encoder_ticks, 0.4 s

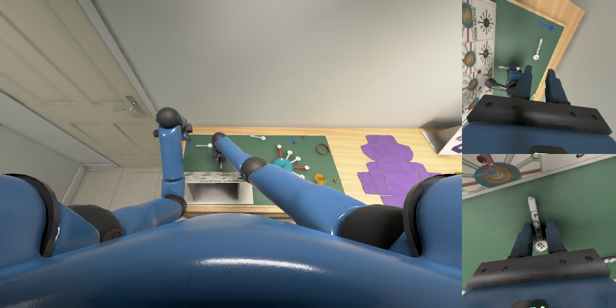R joints -31 39 28 2 -69 33, 525 62 23, -5 0 -100, 5 100 0, 28. L joints 0 12 120 0 -111 -82, 529 213 293, 35 0 -94, 93 14 34, 28. Torso joints 822. Base. Head 0 62. Camera 95 1 909, 47 0 -88, 0 -100 0
1692,2491,2362,2069,1266,2427,28,2044,2181,3414,2049,781,1119,28,822,0,0,2048,2048,2751

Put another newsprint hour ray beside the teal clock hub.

1692,2491,2360,2069,1267,2427,0,2044,2180,3414,2049,781,1119,28,822,0,0,2048,2048,2751
